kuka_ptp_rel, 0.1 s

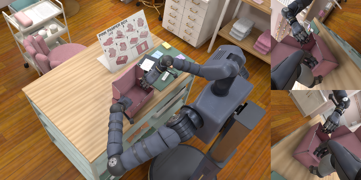R joints 29 27 -38 105 63 -70 -57, 491 -41 910, 32 11 -94, -9 99 9, 36, tips 15 21 125, 21 72 125, 4 72 125, -12 73 122, -28 75 109. L joints 34 61 -53 114 81 -44 -54, 469 186 911, 33 -5 -94, -9 99 -8, 37, tips 15 -21 124, 21 -73 125, 4 -73 125, -12 -73 121, -27 -75 109. Torso joints 753. Base. Camera -128 748 2233, 40 -43 -81, -71 -71 3

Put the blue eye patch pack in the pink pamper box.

R: PTP_REL {A1 1.92, A2 0.20, A3 0.48, A4 1.61, A5 1.54, A6 -2.97, A7 2.75}
R: GRIP(36.6)
L: PTP_REL {A1 1.66, A2 0.95, A3 1.13, A4 1.50, A5 2.38, A6 -2.64, A7 1.43}
L: GRIP(37.1)
